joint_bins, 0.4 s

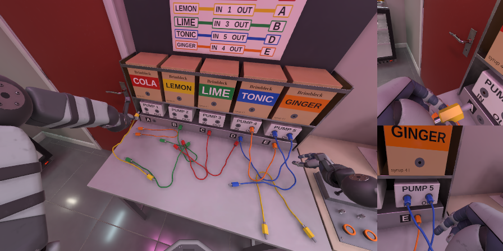R joints 139 112 65 137 75 29 -3, 409 -413 191, 52 37 -77, 57 -82 -1, 17, tips 13 19 105, 13 59 105, 6 36 62, -8 34 56. L joints 137 14 9 103 20 16 79, 640 262 197, 67 -44 -60, -35 -90 27, 6, tips 11 -26 104, 14 -52 105, 5 -38 52, -8 -37 47. Torso joints 814. Base. Head 0 45. Camera 135 -1 650, 71 0 -71, 0 -100 0

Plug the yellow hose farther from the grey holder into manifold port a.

128 128 128 129 129 128 129 53 128 128 128 128 128 128 128 128 128 128 128 128 69 94 134 72 164 121 149 0 128 125 126 129 131 127 128 128 129 128 128 128 128 128 128 128 128 128
